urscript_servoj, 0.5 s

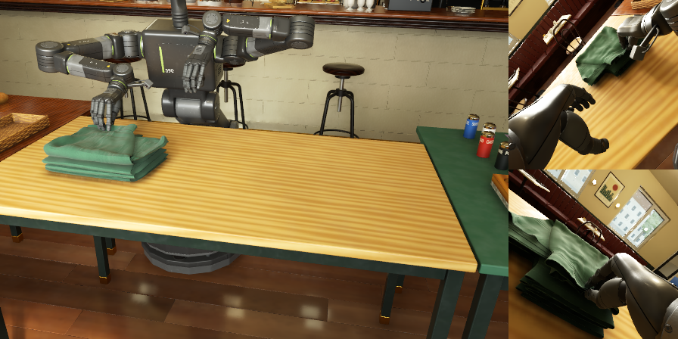R joints 100 37 -99 123 17 -83 96, 563 -94 846, 47 0 -88, 88 -1 47, 0, tips 15 39 125, 22 52 126, 4 49 126, -12 47 122, -28 49 109. L joints 133 57 -92 141 85 -80 72, 379 148 952, 0 0 -100, -96 26 0, 69, tips 15 -5 124, 21 -89 126, 4 -89 125, -12 -89 121, -28 -92 108. Torso joints 159. Base. Camera 1833 603 1339, -90 -15 -42, -17 98 2
servoj([1.7370, 0.6542, -1.7343, 2.1519, 0.2985, -1.4573, 1.6773]) # right
rq_move(255) # right
set_thumb([0.015, 0.039, 0.125]) # right
set_index([0.022, 0.052, 0.126]) # right
set_middle([0.004, 0.049, 0.126]) # right
set_ring([-0.012, 0.047, 0.122]) # right
set_little([-0.028, 0.049, 0.109]) # right
servoj([2.3155, 0.9998, -1.5985, 2.4659, 1.4808, -1.3887, 1.2482]) # left
rq_move(71) # left
set_thumb([0.015, -0.005, 0.124]) # left
set_index([0.021, -0.089, 0.126]) # left
set_middle([0.004, -0.089, 0.125]) # left
set_ring([-0.012, -0.089, 0.121]) # left
set_little([-0.028, -0.092, 0.108]) # left
set_torso([0.159])
set_base([0.000, 0.000, 0.0000])

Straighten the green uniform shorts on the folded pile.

servoj([1.7454, 0.6549, -1.7366, 2.1490, 0.3060, -1.4520, 1.6770]) # right
rq_move(146) # right
set_thumb([0.015, 0.017, 0.125]) # right
set_index([0.021, 0.073, 0.127]) # right
set_middle([0.005, 0.074, 0.125]) # right
set_ring([-0.012, 0.073, 0.122]) # right
set_little([-0.028, 0.074, 0.110]) # right
set_index([0.021, -0.088, 0.125]) # left
set_middle([0.004, -0.088, 0.125]) # left
set_ring([-0.012, -0.090, 0.121]) # left
